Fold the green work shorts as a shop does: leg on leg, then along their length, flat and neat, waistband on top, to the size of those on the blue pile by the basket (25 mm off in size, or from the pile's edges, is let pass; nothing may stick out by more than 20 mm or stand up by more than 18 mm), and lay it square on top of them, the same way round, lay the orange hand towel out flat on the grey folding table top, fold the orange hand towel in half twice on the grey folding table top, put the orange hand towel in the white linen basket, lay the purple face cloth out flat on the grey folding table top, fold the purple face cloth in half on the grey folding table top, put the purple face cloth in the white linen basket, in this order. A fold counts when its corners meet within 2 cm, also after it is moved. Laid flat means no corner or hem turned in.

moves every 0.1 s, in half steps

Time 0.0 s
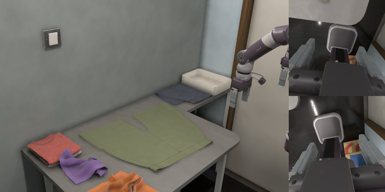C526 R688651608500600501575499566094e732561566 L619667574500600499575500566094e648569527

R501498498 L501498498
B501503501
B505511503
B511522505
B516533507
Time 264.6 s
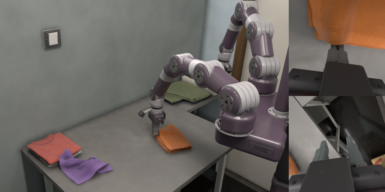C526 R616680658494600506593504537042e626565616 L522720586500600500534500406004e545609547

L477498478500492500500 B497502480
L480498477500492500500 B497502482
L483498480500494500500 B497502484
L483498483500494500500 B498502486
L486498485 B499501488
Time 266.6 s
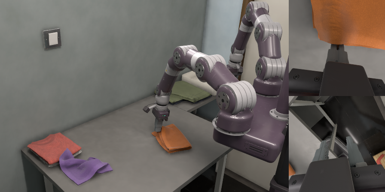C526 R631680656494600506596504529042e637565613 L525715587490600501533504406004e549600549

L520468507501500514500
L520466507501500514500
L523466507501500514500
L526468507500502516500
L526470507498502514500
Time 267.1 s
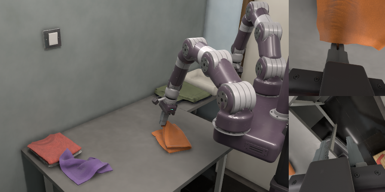C526 R631680656494600506596504529042e636565613 L531706590477597501532509406004e558593551

L528472508500500513500
L529476509501500511500
L531480511502502513500
L532482509501502514500
L533482510503502515500
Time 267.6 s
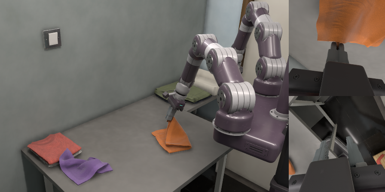C526 R631680656494600506596504529042e636565613 L539700593465594501529512405004e567590552

L536484510504504514500
L536488510504504514500
L535490512502502513500
L536494513501502511500
L538498511499502510500
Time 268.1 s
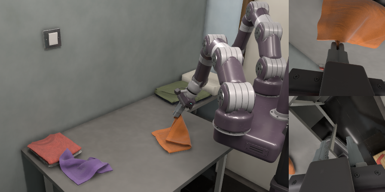C526 R631680656494600506596504529042e636565613 L548698596454589504525517405004e578590553

L536500510499500507500
L536504510499500507500
L538506511498500509500
L536508510496500507500
L536510510498500506500
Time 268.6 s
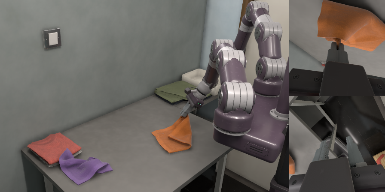C526 R631680656494600506596504529042e636565613 L558699600447585501524516404004e587596555

L535512509499502504500
L532512509500502506500
L529514509500500506500
L526516507499500504500
L520514504
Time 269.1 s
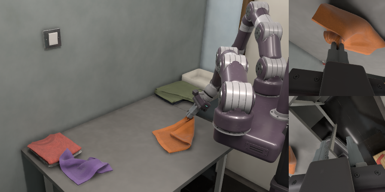C526 R631680656494600506596504529042e636565613 L566703603443582500523516404004e593605556

L513508503
L506504500
L503500497
hold
hold
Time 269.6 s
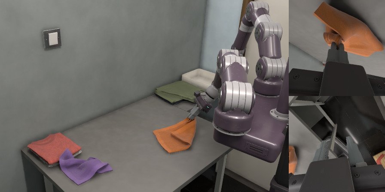C526 R630680656494600506596504529042e636565613 L568705604443582500523516404004e594607556

hold
hold
hold
L500498500
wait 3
L504496498
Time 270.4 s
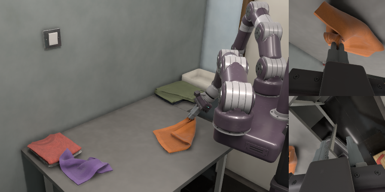C526 R631680656494600506596504529042e636565613 L568705604443582500523516404004e594607557

L510494501
L517492502
L519492503
Re503502500 L520490504e515500507
L519490503
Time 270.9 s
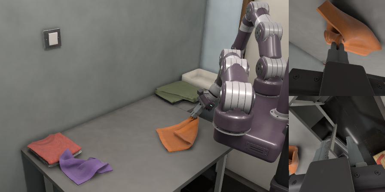C526 R631680656494600506596504529042e636565612 L573703606443582500523516404004e597607557

L516492500
L511496496
hold
hold
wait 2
L503492500501500498500
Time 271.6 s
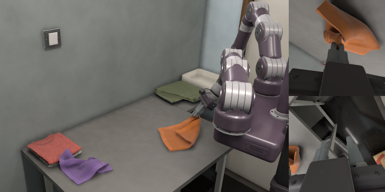C526 R631680656494600506596504529042e636565612 L575702606443582500523516404004e598606557

L507488501503500497500
L508482499504502495500
L508478499505502494500
L510476498506502490500
L510474498506500490500
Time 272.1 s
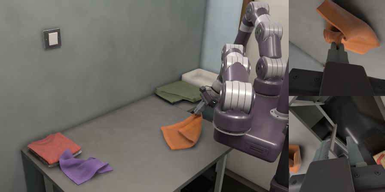C526 R631680656494600506596504529042e636565612 L577698606448585503523518404004e598600556

L510474498506500490500
L510478498507502492500
L507482498505502494500
L504486498504500495500
hold
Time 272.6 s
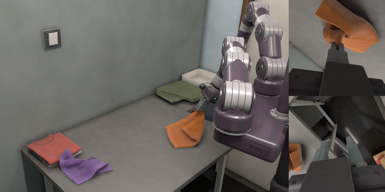C526 R631680656494600506596504529042e636565612 L579693606454588508524521405004e597592554

hold
hold
hold
hold
hold
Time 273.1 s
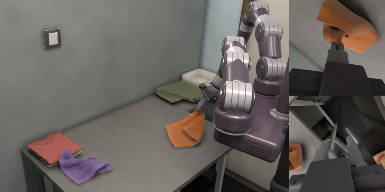C526 R631680656494600506596504529042e636565612 L579693606454588508524521405004e597592554

hold
L497498497 B499500500
L491498498 B497499499
L484496500 B494497498
L479496500 B491495497
